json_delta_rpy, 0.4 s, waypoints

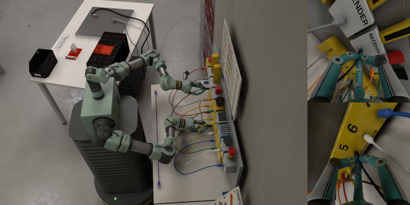R 631 4 868, 95 1 -33, -33 0 -95, 2, tips 0 -9 144, 9 4 144, -7 2 144. L 631 182 1034, 95 0 -32, 32 1 95, 1, tips 0 7 145, 8 -4 146, -8 -4 145. Base. Camera 447 -1100 2553, -7 62 -78, 99 -2 -11

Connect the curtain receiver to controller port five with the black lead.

{"right": {"position": {"x": 2.3, "y": -1.2, "z": 0.3}, "rotation": {"roll": -0.1, "pitch": 0.0, "yaw": -0.1}, "grip": 0.00, "thumb": {"thumb_x": 0.0, "thumb_y": 10.9, "thumb_z": -6.1}, "index": {"index_x": -17.8, "index_y": -8.9, "index_z": -10.9}, "middle": {"middle_x": 17.0, "middle_y": -7.9, "middle_z": -11.1}}, "left": {"position": {"x": 1.6, "y": 0.0, "z": -0.6}, "rotation": {"roll": 0.0, "pitch": 0.1, "yaw": 0.0}, "grip": 0.00, "thumb": {"thumb_x": 0.0, "thumb_y": -8.1, "thumb_z": -5.1}, "index": {"index_x": -16.0, "index_y": 8.9, "index_z": -10.0}, "middle": {"middle_x": 14.9, "middle_y": 7.4, "middle_z": -9.0}}, "base": {"forward": -0.3, "left": 0.0, "turn_left": 0.0}}
